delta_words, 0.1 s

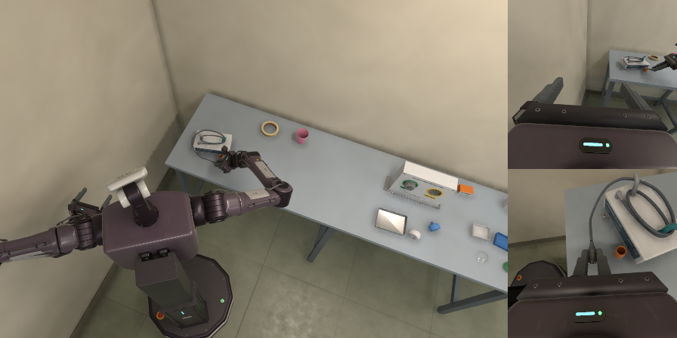R -121 1658 941, -64 71 30, 43 0 90, 15. L -636 1484 670, 24 26 94, 97 1 -26, 110. Base. Camera 1735, 4 88 48, 100 -4 0

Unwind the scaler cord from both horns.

R left 30 up 49 away 11 ccw 1 close 15 L right 0 B500500500
